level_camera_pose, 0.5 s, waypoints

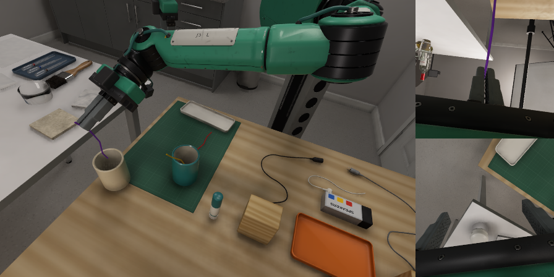R -107 312 787, 0 100 0, 32 0 -95, 110. L -217 326 351, -56 50 -66, 76 -1 -65, 3. Camera 1365, 7 70 71, 100 -10 0
R473578447500600500532500405110 L446581338444550434576499435003

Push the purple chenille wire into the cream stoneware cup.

L446602340444550434576499435000
